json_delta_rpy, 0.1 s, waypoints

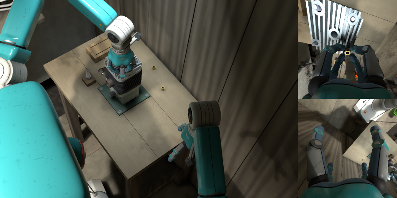R 453 -160 318, 0 0 -100, -1 100 0, 126, tips 0 -73 123, 72 0 123, 0 72 123, -72 0 123. L 403 232 237, 0 -1 -100, 94 -34 0, 21, tips 0 17 123, 17 0 123, 0 -17 123, -17 0 123. Base. Camera 94 -497 1399, 26 43 -86, 89 -45 4

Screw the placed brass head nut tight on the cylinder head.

{"right": {"position": {"x": 0.5, "y": -0.1, "z": -0.5}, "rotation": {"roll": 0.0, "pitch": -0.1, "yaw": -0.3}, "middle": {"middle_x": 0.0, "middle_y": -0.1, "middle_z": 0.0}}, "left": {"position": {"x": -0.3, "y": 0.0, "z": 0.7}, "rotation": {"roll": 0.1, "pitch": 0.1, "yaw": 42.9}, "thumb": {"thumb_x": 0.0, "thumb_y": 0.1, "thumb_z": 0.1}, "index": {"index_x": -0.7, "index_y": 0.0, "index_z": -0.5}, "middle": {"middle_x": 0.0, "middle_y": 0.8, "middle_z": -1.0}, "ring": {"ring_x": -0.2, "ring_y": 0.0, "ring_z": 0.0}}}
